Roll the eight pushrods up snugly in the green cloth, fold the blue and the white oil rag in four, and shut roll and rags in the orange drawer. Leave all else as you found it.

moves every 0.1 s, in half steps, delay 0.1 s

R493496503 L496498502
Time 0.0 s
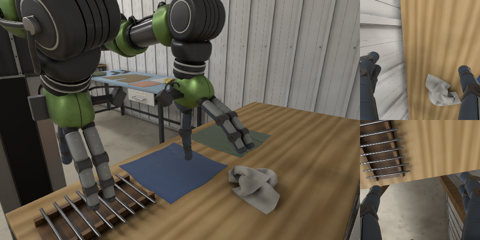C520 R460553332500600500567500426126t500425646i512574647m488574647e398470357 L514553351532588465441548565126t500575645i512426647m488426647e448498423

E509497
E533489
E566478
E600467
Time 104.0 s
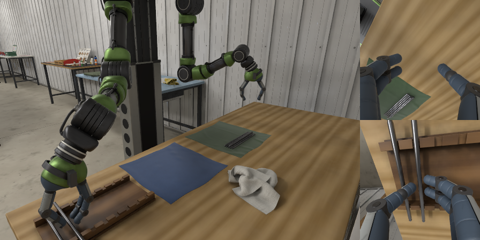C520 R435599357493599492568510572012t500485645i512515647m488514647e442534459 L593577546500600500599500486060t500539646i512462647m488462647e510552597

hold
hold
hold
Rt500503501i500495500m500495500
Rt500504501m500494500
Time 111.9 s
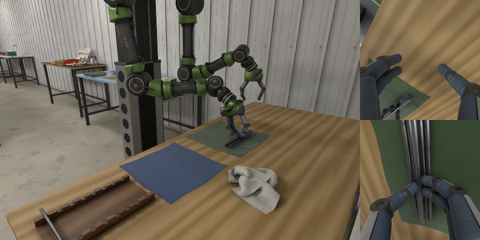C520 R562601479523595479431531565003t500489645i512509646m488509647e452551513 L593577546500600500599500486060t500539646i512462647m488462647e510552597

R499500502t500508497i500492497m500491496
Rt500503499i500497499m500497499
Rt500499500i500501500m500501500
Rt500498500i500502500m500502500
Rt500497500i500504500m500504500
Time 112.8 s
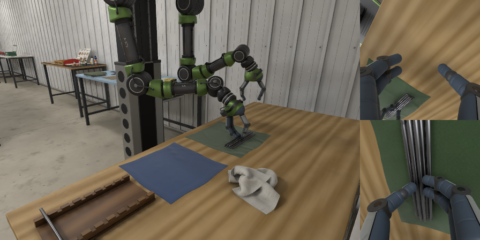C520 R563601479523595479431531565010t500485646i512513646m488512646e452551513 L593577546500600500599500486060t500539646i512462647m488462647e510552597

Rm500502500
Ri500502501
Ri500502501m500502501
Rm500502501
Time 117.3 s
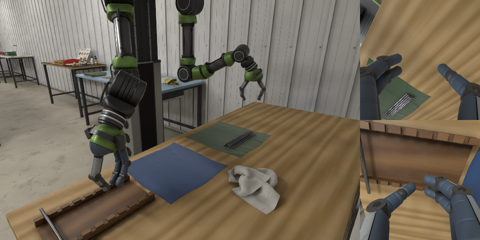C520 R454587372496600495553507585013t500484646i512515647m488514647e446542473 L593577546500600500599500486060t500539646i512462647m488462647e510552597

R405514427496524502500
R415522434494520501500
R429530445496516502500
R441532456496512502500
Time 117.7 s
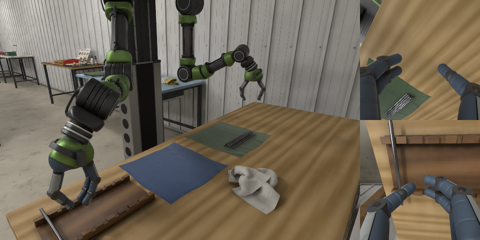C520 R438590359495600494564508577013t500484646i512515647m488514647e443535462 L593577546500600500599500486060t500539646i512462647m488462647e510552597

R458528469496510502500
R472520481
R484510491
hold
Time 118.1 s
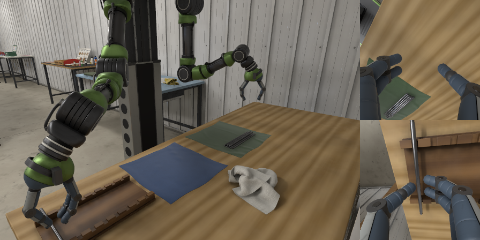C520 R430595352493600493568510573013t500484646i512515647m488514647e440530455 L593577546500600500599500486060t500539646i512462647m488462647e510552597

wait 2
R500498503
hold
R500500503
R500504503
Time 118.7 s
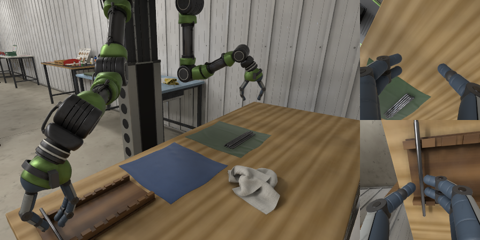C520 R429596352493599492568510572013t500484646i512515647m488514647e440530454 L593577546500600500599500486060t500539646i512462647m488462647e510552597

R500512503
R502520504
R503522502
R503520502
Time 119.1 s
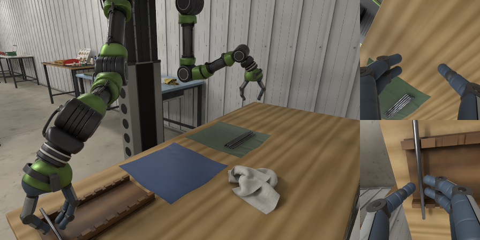C520 R429598352493599492568510572013t500484646i512515647m488514647e440529454 L593577546500600500599500486060t500539646i512462647m488462647e510552597

R500514503
hold
hold
hold
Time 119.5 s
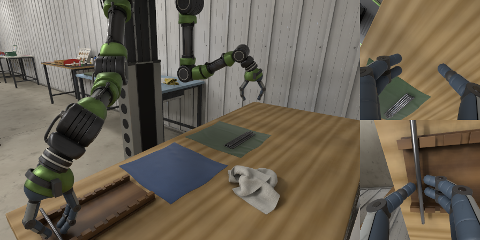C520 R429601352493599492568510572013t500484646i512515647m488514647e440529453 L593577546500600500599500486060t500539646i512462647m488462647e510552597

hold
hold
hold
R502496504
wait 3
Rt500505500i500495500m500495500
Ri500494500m500494500
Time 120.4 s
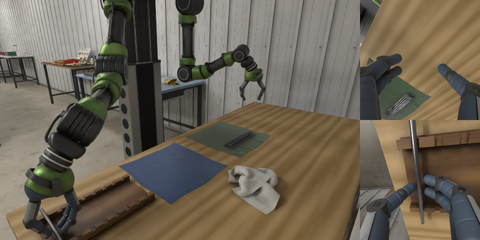C520 R430601352493599492568510572013t500484646i512515647m488514647e440529454 L593577546500600500599500486060t500539646i512462647m488462647e510552597

Rt500506500i500494500m500494500
Rt500506500i500494500m500494500
Rt500504498i500497498m500497498
Rt500508495i500493496m500493496
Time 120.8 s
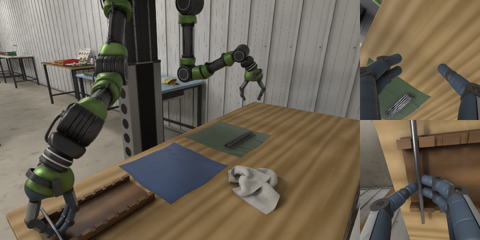C520 R430601352493599492568510572005t500488646i512510648m488510648e440529454 L593577546500600500599500486060t500539646i512462647m488462647e510552597

Rt500513493i500490494m500490494
Ri500489495m500489495
Ri500490496
hold
